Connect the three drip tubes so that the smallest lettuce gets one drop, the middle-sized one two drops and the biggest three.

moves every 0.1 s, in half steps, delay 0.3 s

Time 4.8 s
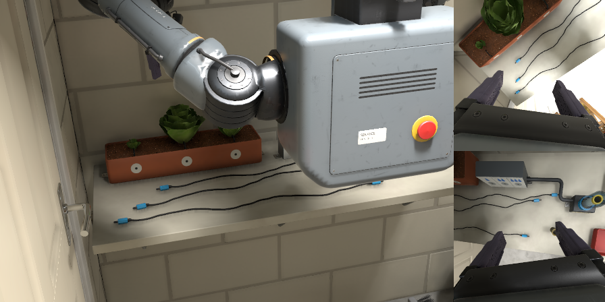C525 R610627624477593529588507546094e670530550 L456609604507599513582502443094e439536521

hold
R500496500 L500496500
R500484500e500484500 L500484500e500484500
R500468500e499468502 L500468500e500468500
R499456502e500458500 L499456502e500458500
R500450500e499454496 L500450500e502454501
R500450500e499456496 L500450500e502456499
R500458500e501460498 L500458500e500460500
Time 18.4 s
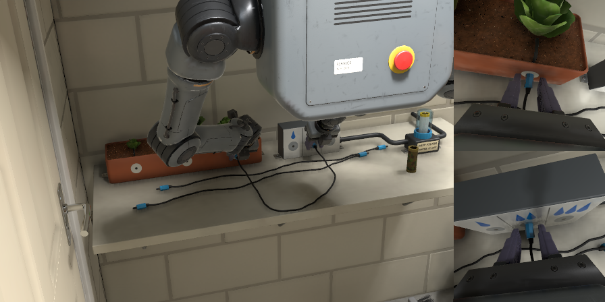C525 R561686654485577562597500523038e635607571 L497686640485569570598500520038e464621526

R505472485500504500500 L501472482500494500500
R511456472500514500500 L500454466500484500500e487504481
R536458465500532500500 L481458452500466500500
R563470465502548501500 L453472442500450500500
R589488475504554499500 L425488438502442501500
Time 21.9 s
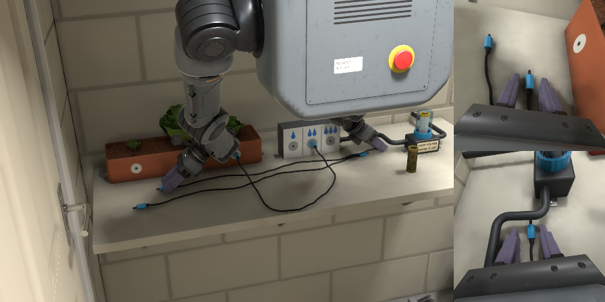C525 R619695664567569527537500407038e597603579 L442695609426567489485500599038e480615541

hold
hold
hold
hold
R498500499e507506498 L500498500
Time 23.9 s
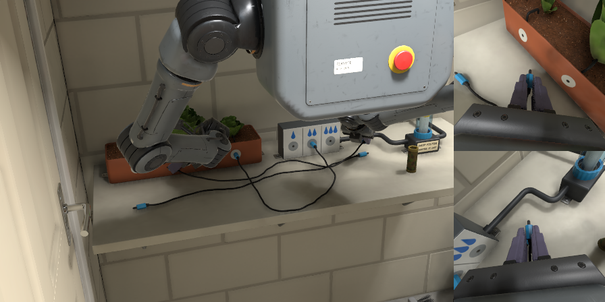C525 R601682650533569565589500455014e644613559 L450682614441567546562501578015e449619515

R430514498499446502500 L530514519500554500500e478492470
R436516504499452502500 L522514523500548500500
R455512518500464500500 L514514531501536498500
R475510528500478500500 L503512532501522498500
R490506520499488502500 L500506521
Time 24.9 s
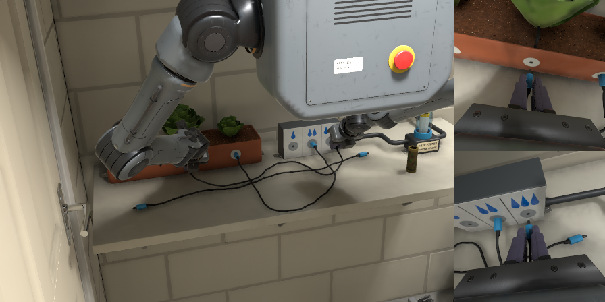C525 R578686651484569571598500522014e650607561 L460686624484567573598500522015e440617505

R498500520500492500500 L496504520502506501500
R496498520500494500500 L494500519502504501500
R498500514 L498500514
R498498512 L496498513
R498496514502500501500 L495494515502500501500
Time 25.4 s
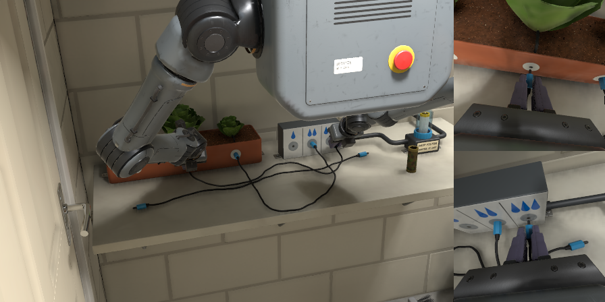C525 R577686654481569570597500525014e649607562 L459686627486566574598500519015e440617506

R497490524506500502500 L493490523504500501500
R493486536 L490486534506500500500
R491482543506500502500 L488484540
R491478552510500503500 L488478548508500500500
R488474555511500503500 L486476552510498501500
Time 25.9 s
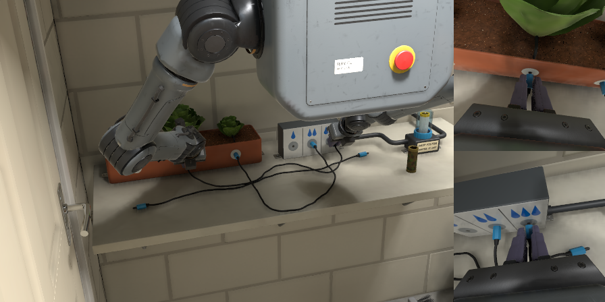C525 R577686656481569570596500526014e647607564 L458686630486566574598500518014e441616509

R489470557 L487472550512498502500
R489470557 L484472552
R489472557513502506500 L484472554
R490474555 L484474552
R489476549 L486478548
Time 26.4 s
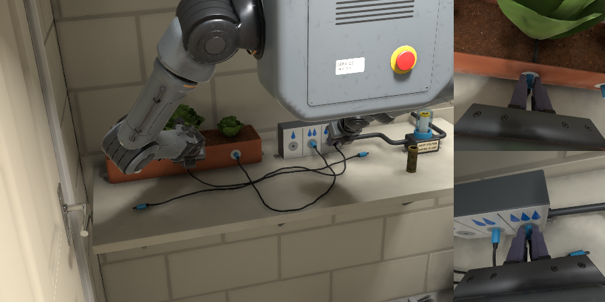C525 R577686658481569569596499527014e645606566 L458686631486566574598500518014e442616512

R492482533508500502500 L490484533508500500500
R495490515504500501500 L495492517504500501500
R498498501500500500500 L499498502500498500500
R498502491498500499500 L502504492498498499500
R499504489 L503504490
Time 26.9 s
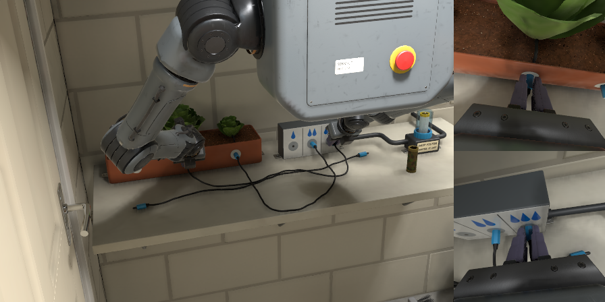C525 R577686658481569570596500526014e646607565 L458686631486566574598500518014e442616511

hold
hold
R499502496500498500524 L501502496500502500524
R498500501 L500500500
R498498501 L499500502
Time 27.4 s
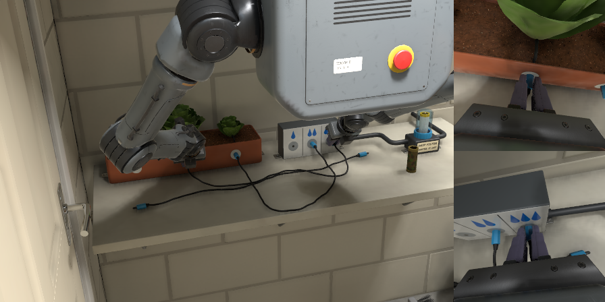C525 R577686658482569570597500526014e646607565 L458686631486567573598500519014e441616510

L500498500
R500496500 L500496500
R501492498 L501492496500498500500
R503478490500502500500 L503472484500494500500
R506466481500506500500 L502456471500488500500
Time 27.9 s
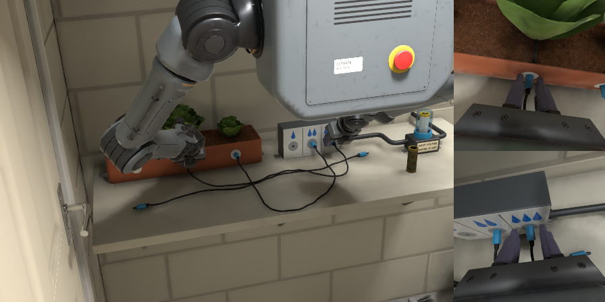C525 R577686658481569570596500526038e646607565 L458686631486566573598500518032e441616510

R508462467499516502500 L491458460500472500500e495506469
R513462458500530500500 L480470448498454499500
R509478455498538499500 L469486445498446499500
R501492461500542500500 L452496446500446500500
R495502467500544500500 L445504446500446500500
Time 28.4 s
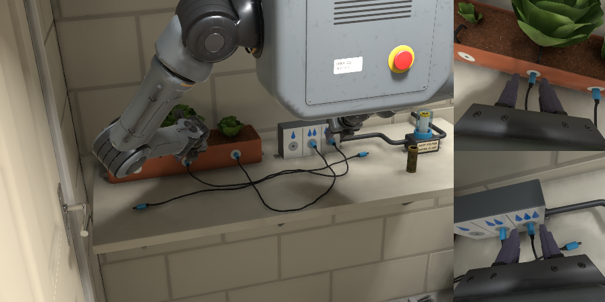C525 R578678653487569571598500517038e651605563 L457677624474567570594500534038e439616505

R494504471500544500500 L444508443498444499500
R496504478500542500500 L450510443498444499500
R494502484500542500500 L453510440498444499500
R493502489501544498500 L456510439500444500500
R492500493501544498500 L458510437499444502500
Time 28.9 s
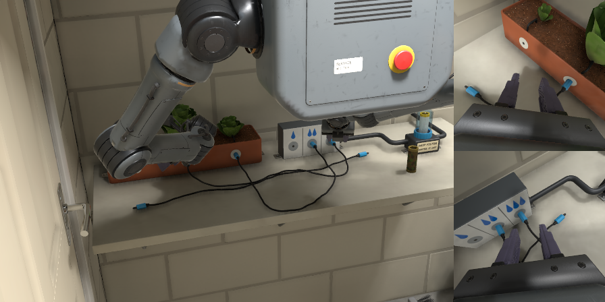C525 R578676643516569570597500477038e645610562 L444677609444568548565500576038e439616505

R493500496500542500500 L463512437498444499500
R494504498498540499500 L466516440498444499500
R493512502500538500500 L472522446498448499500
R494520505500532500500 L479524458500452500500
R498524508500526500500 L489530474500462500500
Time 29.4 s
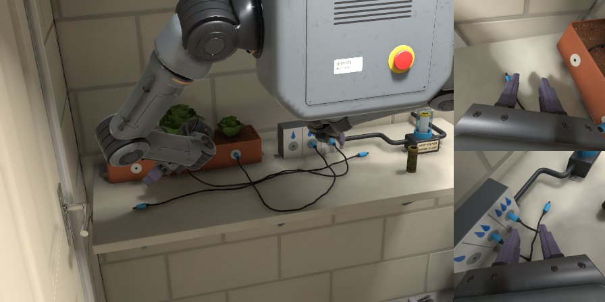C525 R577677640543569558580500440038e630613567 L433680591429569513517500599038e438613512

R500526508500520500500 L497530489500472500500
R498518506 L501518496500486500500
hold
R500500500500500500500
hold
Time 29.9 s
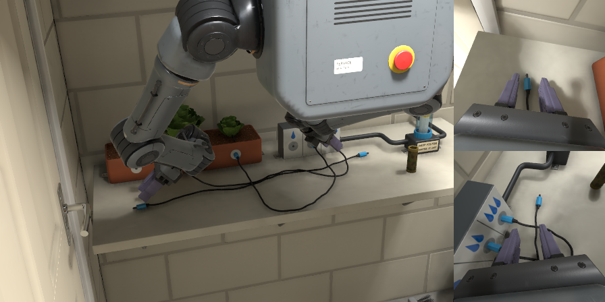C525 R575683642556569545562500422038e614615568 L429687583429569486481500598038e445616516

R504500501 L498500499
R523500507 L496506499
R546498514 L494512498500498500500
R563498519 L498516499
R571502519 L498518499
R573512520 L498520499
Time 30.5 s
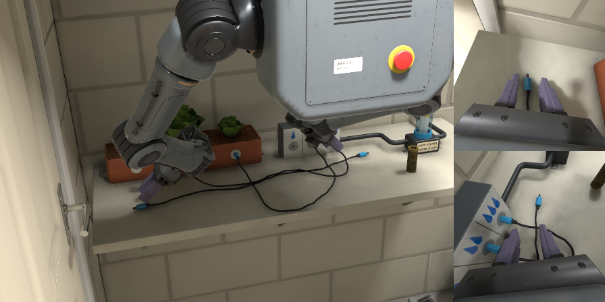C525 R577683643556569545562500422038e614615568 L428688583429569486481500598038e446617516

R569522521 L498520499e522510504
R554538516498502501500e503514482 L500516500
R539550510e486516483 L501512498
R516548503 L499510498
R506532502 L500508500
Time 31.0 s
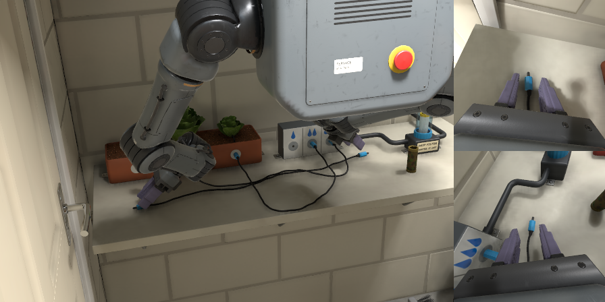C525 R596685648556570545562500422038e625616565 L428693583429569485480500598038e451620516

R500516500
R500506500
hold
hold
R498502499499500502462 L499502502500500500462
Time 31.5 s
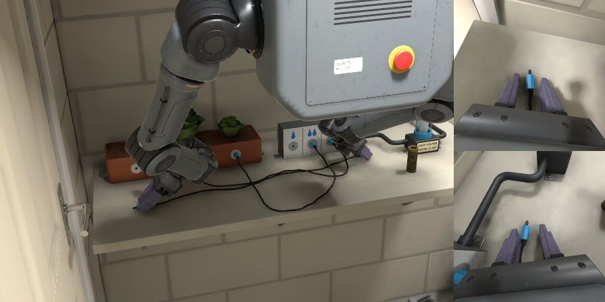C525 R602695649556570543561500421038e621618563 L428695582429569485480500598039e453621516

hold
hold
hold
hold
hold
hold
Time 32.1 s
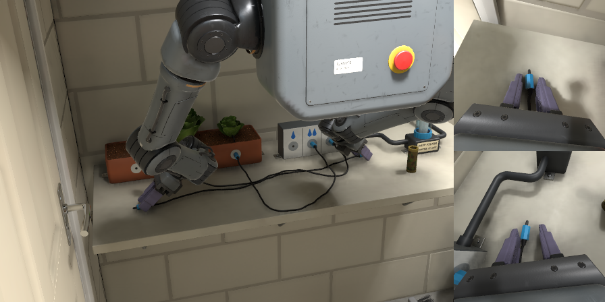C525 R602695650556571543561500421031e622618563 L428695583429569485480500598022e454621517

hold
R500488500500496500500 L500488500500508500500
R500464500500492500500 L498464506500522500500
R488442498500482500500 L493450517500536500500
R466428494500468500500 L489456530500550500500
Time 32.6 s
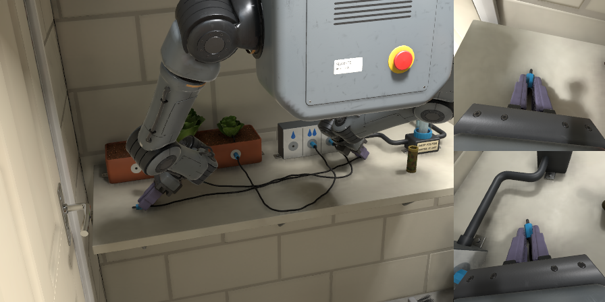C525 R601695650556571543561500421014e621618563 L428695583429569485480500598014e453621517

R448434486500456500500 L489468538500558500500
R430454481500452500500 L489476545500560500500
R415470477500450500500 L488482547500560500500
R407478474500448500500 L488486547502560501500
R402488471500448500500e506496502 L489490545502560501500e495504434
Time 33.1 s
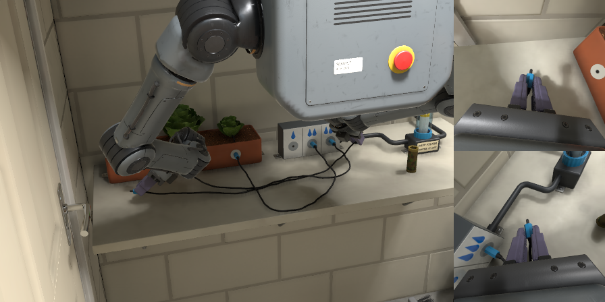C525 R595680648544571556578500438014e636615562 L426685589429569513518500598014e440617507

R397496467500450500500e493500504 L489496543500560500500
R391506467500452500500e483502507 L490502541501560498500
R389516473502452501500e474504509 L490506539501560498500
R405530488499456502500 L493512536501558498500
R438544513499464502500 L493516536501556498500
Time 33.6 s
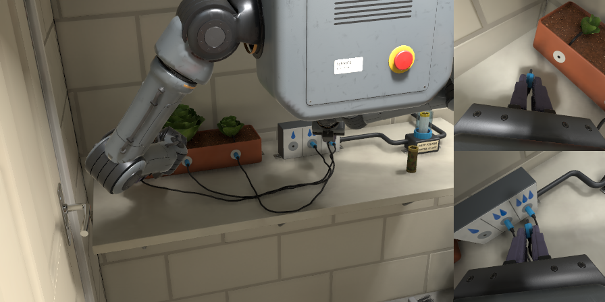C525 R569675640513570570598499482014e639612563 L423681601446569549568501573014e437617490

R466542531499474502500 L495516538499546498500
R482528539500486500500 L492514539499532498500
R493514531500494500500 L495512532500518500500
hold
R504502501 L500502500500502500500
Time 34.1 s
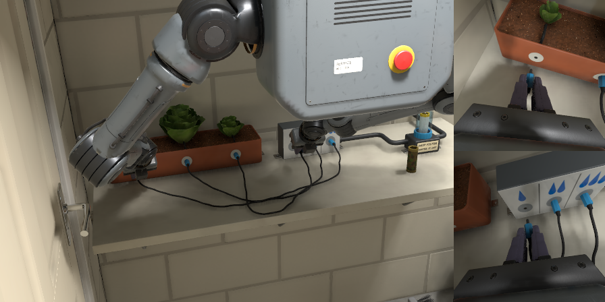C525 R547684640486570570598500519014e631614565 L421684612478569569595500530014e431612490

hold
hold
hold
R500502508500502500500 L497502511500498500500
R499502516 L494502521
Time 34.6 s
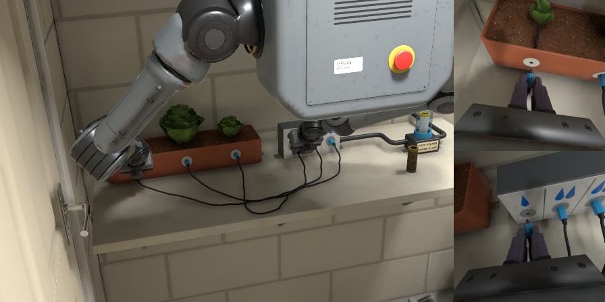C525 R546686644484570569598500522014e629614566 L421686616485569571598500521014e431611494

R499500518500502500500 L496500522
R498500514 L496498513
R497498511 L497498510502498501500
R497494516502500501500 L496496513
R497492524504500501500 L493490525504500501500
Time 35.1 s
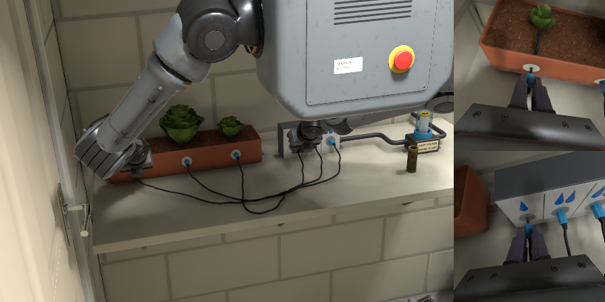C525 R546686647485570570598500521014e627614567 L420686619484569571598500522014e432612498

R493486536506500502500 L490486534506500502500
R492484541508500502500 L487480542508500502500
R492480548 L485476550510500503500
R491476552510500503500 L484472554512500502500
R491472552 L484470554
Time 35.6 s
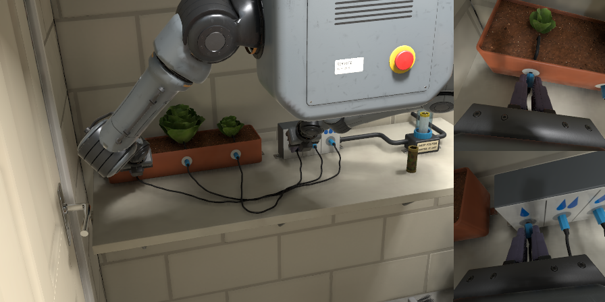C525 R546686649485570570598500521014e625613568 L419686621483568571597500523014e433612501

R490472553 L481468555514498502500
R490474555511502503500 L481470555
R490476553 L482472553
R491478550511502505500 L483474549
R493484536507502504500 L488482534508498502500
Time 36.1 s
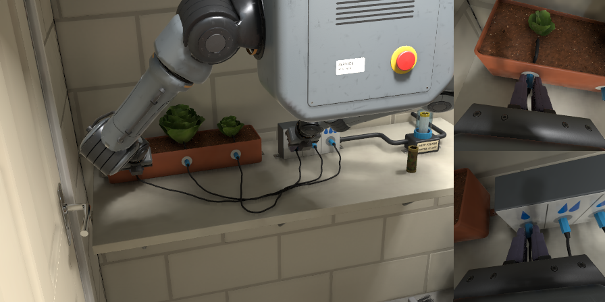C525 R545686650485570569598499522014e624613569 L419686623484569571598500522015e433612503

R496490520503502503500 L493488517504498501500
R498496506501502502500 L497496503500498500500
R502502494499502502500 L502502492498498499500
R502502492 L503504490
L503504490498500499500
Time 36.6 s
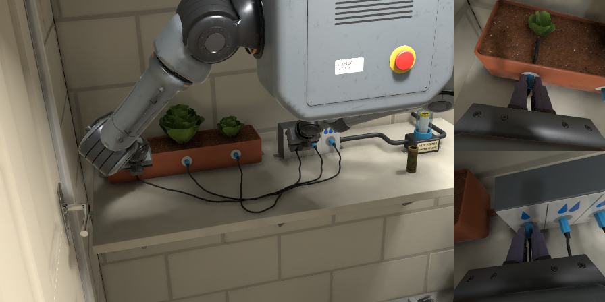C525 R545686650485570570598499522014e625613569 L419686623484568571598500522014e433612502

hold
R502502492498500499500
hold
hold
R501500496500500500524 L500502494498500499524
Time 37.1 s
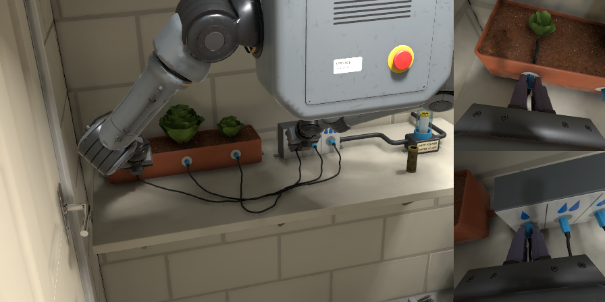C525 R545686650485570570598500521014e625613568 L419686623483569571597500523014e433612501

R500500500 L498500499
R499498502 L498498499500500500500
R500496500 L498496499
R500494500 L500496500
R501490498 L502490499
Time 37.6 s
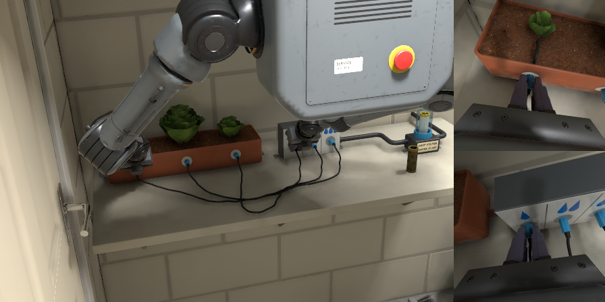C525 R545686650485570569598500521014e625613568 L419686623484569571597500523019e433612502

R502480492 L511472491e493498481
R504466487 L524452484e488494469
R506448475 L556442481e488494465
R508438465 L584440479e491498468
R513438450 L602446472e499502468
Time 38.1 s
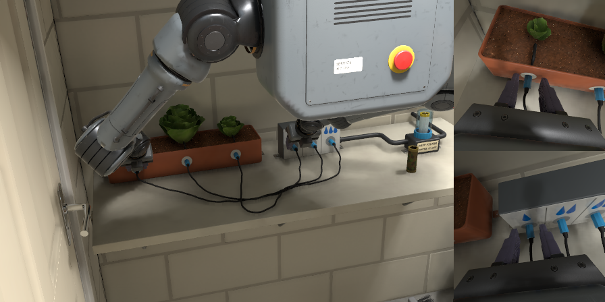C525 R545682649485570569598500521038e627613568 L421681622483569571597500523038e432611499

R514446439 L604454466e504506472
R514458439 L601462463e507508477
R512466445 L594468464e508510481
R509472457 L575474472
R508482467 L554484479
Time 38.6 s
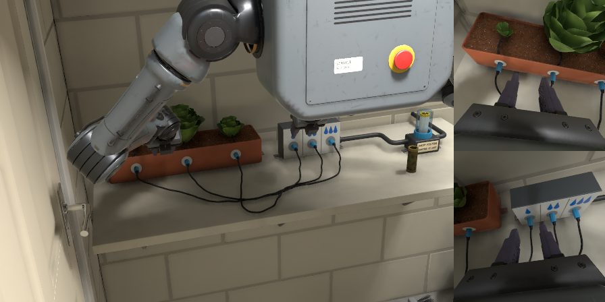C525 R548666636485570569598500521038e638611565 L445666614483569571597500523038e430611490

R503490482 L528490490
hold
hold
L499500502
hold
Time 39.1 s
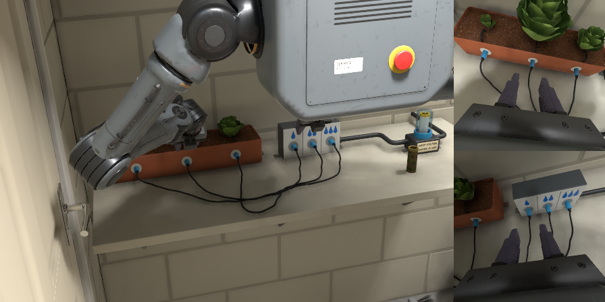C525 R551661627485570569598500521038e645609563 L461661608483569571597500523038e432613487

hold
hold
hold
hold
hold
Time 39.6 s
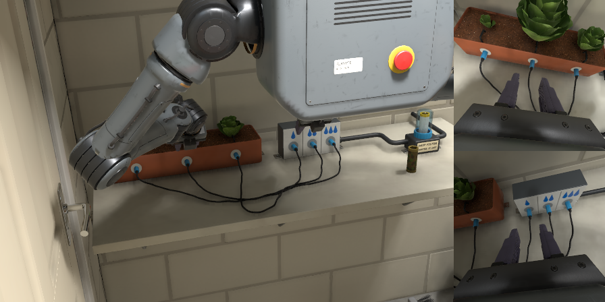C525 R550661627485570569598500521038e645609563 L461661608483569571597500523038e432613487

hold
hold
hold
hold
hold
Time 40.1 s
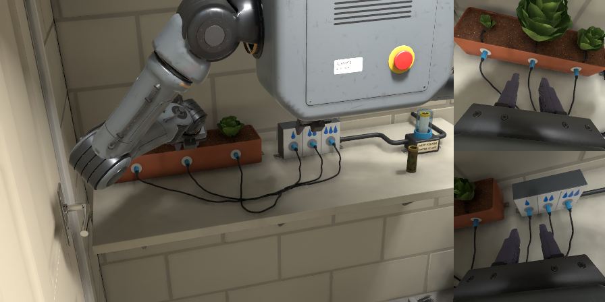C525 R550661627485570569598500521038e645609563 L461661608483569571597500523038e432613487

done
